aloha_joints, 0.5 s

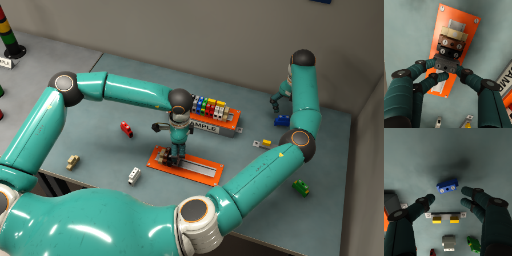R joints 105 78 -67 51 -88 96 -80, 606 -513 83, 0 -1 -100, -21 -98 1, 47, tips 0 -33 145, 12 32 147, -12 31 146. L joints 140 18 -91 81 -66 78 88, 411 -156 73, -3 0 -100, 100 -1 -3, 19, tips 0 20 145, 12 -28 147, -12 -5 141. Torso joints 354. Base. Camera -242 -233 1051, 61 4 -79, 8 -100 2
[2.436, 0.317, -1.581, 1.421, -1.161, 1.361, 1.542, 0.15, 0.000, 0.020, 0.145, 0.012, -0.028, 0.147, -0.012, -0.005, 0.141, 1.838, 1.356, -1.165, 0.891, -1.535, 1.672, -1.391, 0.37, 0.000, -0.033, 0.145, 0.012, 0.032, 0.147, -0.012, 0.031, 0.146, 0.354, 0.000, 0.000, 0.000]

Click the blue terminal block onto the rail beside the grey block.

[2.413, 0.308, -1.610, 1.427, -1.180, 1.349, 1.559, 0.03, 0.000, 0.002, 0.138, 0.012, 0.001, 0.136, -0.012, -0.005, 0.141, 1.760, 1.360, -1.163, 0.939, -1.519, 1.598, -1.378, 0.21, 0.000, -0.021, 0.145, 0.012, 0.020, 0.147, -0.012, 0.020, 0.146, 0.354, 0.000, 0.000, 0.000]
